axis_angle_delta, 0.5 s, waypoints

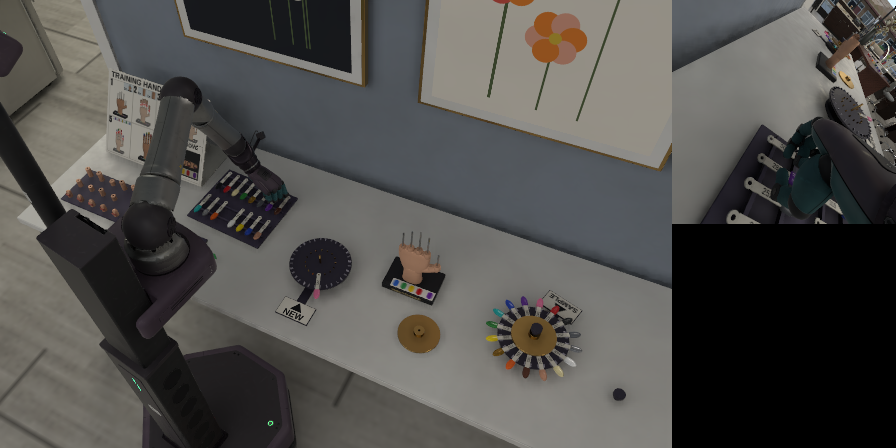R 548 82 29, 0 0 -100, 9 -100 0, 6, tips 17 32 106, 18 62 108, 6 44 74, -10 41 66, -21 39 60. Base. Camera -384 -880 1501, 50 39 -78, 57 -82 -4

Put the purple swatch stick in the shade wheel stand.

position: 0.0 0.1 -1.6; rotation: -0.09 0.05 -0.99 1.5; thumb: 0.0 0.0 0.0; index: 0.0 0.0 0.0; middle: 0.0 0.0 0.0; little: 0.0 0.0 -0.1
